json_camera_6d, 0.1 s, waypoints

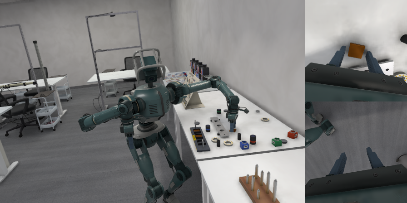R -113 225 1168, 12 94 32, 13 30 -94, 56. L 562 188 1532, 11 94 33, -50 34 -80, 56. Base. Camera 747, -11 -94 -32
{"right": {"position": [-0.113, 0.225, 1.168], "rotation": [0.985, -0.152, 0.082, 0.126, 0.304, -0.944], "gripper": 0.056}, "left": {"position": [0.562, 0.188, 1.532], "rotation": [0.857, 0.080, -0.509, -0.504, 0.335, -0.796], "gripper": 0.056}, "base": [0.000, 0.000, 0.000]}

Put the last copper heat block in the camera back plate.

{"right": {"position": [-0.113, 0.224, 1.168], "rotation": [0.983, -0.157, 0.094, 0.139, 0.307, -0.941], "gripper": 0.056}, "left": {"position": [0.563, 0.194, 1.534], "rotation": [0.855, 0.064, -0.514, -0.504, 0.333, -0.797], "gripper": 0.056}, "base": [0.000, 0.000, 0.000]}
